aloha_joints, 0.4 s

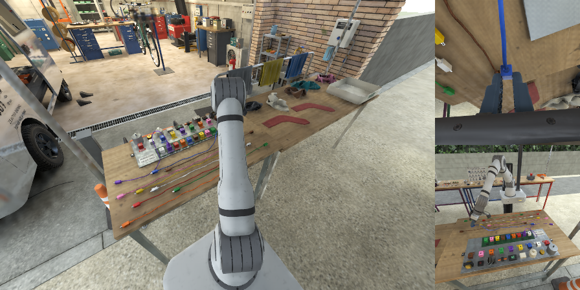R joints 29 46 79 -39 45 -78, 622 -422 118, 1 -51 -86, 96 -22 15, 12. Torso joints 523. Base. Camera -7 105 708, 60 -39 -70, -54 -84 0
[0.503, 0.805, 1.382, -0.678, 0.786, -1.357, 0.11, 0.523, 0.000, 0.000, 0.000]

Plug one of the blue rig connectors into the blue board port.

[0.482, 0.738, 1.365, -0.286, 0.849, -1.448, 0.00, 0.523, 0.000, 0.000, 0.000]
